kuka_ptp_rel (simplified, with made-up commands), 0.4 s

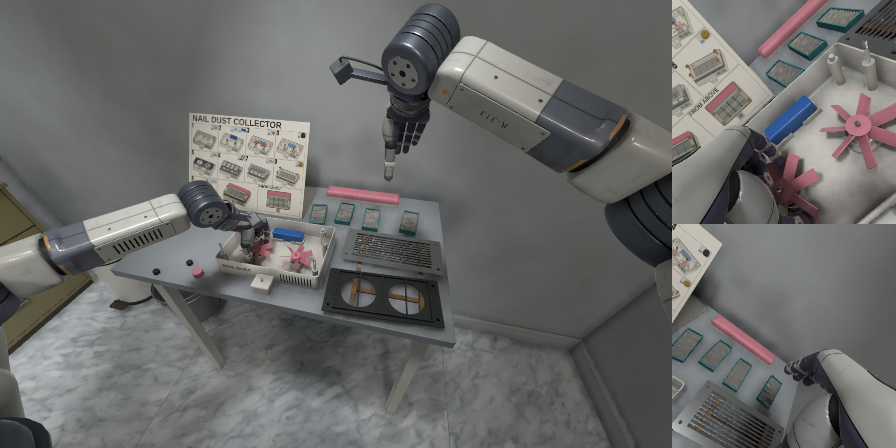R joints 101 11 -75 79 -117 94 -117, 625 21 301, 0 0 -100, 100 0 0, 96, tips 15 -12 123, 21 106 124, 4 106 125, -13 107 122, -28 104 102. L joints 62 68 -68 106 63 -59 33, 557 331 42, -8 -2 -100, -99 13 8, 38, tips 15 -10 125, 15 -83 125, 7 -44 74, -10 -41 66, -21 -40 59. Torso joints 600. Base. Head 13 40. Camera 133 19 540, 74 17 -65, 23 -97 0

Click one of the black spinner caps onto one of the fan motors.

R: PTP_REL {A1 0.00, A2 0.04, A3 0.01, A4 0.07, A5 0.00, A6 0.02, A7 0.03}
L: PTP_REL {A1 1.07, A2 0.27, A3 0.70, A4 0.52, A5 1.06, A6 -1.53, A7 -0.32}
L: GRIP(37.8)
L: SET_little({little_x 0.5, little_y 1.1, little_z 1.6})
